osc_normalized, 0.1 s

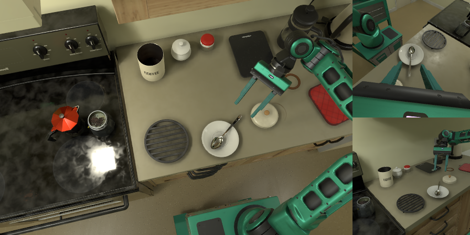R 691 -90 128, -37 53 -76, 83 56 -1, 64. Camera 415 236 1023, 31 -7 -95, -22 -98 0

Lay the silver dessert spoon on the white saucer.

[0.000, 0.000, 0.000, 0.000, 0.000, 0.000, 0.00]
